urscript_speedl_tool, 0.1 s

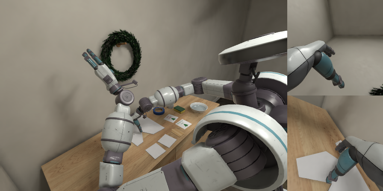R -142 764 928, -1 100 0, -100 -1 7, 115, tips 21 -10 153, 29 125 155, 6 125 155. L -257 169 783, -51 -37 78, 35 74 58, 116, tips 22 10 153, 30 -126 155, 6 -127 155. Camera 805, -3 44 90, 100 7 0

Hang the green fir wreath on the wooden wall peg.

speedl(in_tool([-0.008, -0.039, -0.115, -0.12, -0.05, 0.17]), a=5) # right
rq_move(10) # right
set_thumb([0.000, 0.000, 0.000]) # right
set_index([0.000, 0.000, 0.000]) # right
set_middle([0.000, 0.000, 0.000]) # right
speedl(in_tool([0.001, -0.003, 0.002, 0.00, 0.00, 0.00]), a=5) # left
rq_move(5) # left
set_thumb([0.000, 0.000, 0.000]) # left
set_index([0.000, 0.000, 0.000]) # left
set_middle([0.000, 0.000, 0.000]) # left
